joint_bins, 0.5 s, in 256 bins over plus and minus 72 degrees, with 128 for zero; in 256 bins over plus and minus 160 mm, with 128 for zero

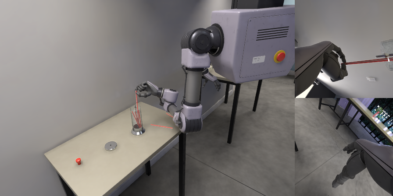R joints 55 -7 25 148 101 -49, 587 -185 134, 6 1 -100, -56 -82 -4, 96, tips 15 -12 123, 26 105 124, 5 106 125, -16 106 122, -40 102 103. L joints -12 6 95 -103 -71 36, 365 451 296, -20 98 -2, -87 -19 -45, 0, tips 15 -38 107, 21 -53 109, 5 -44 66, -12 -42 59, -28 -39 54. Torso joints 645. Base. Camera -656 560 763, 88 -16 -45, -21 -97 -8

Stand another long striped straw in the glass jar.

128 128 128 128 128 128 255 128 128 128 128 128 128 128 128 128 128 128 128 128 128 128 132 127 99 120 121 154 1 128 128 128 128 127 129 128 128 128 128 128 128 128 128 128 128 128 128 128
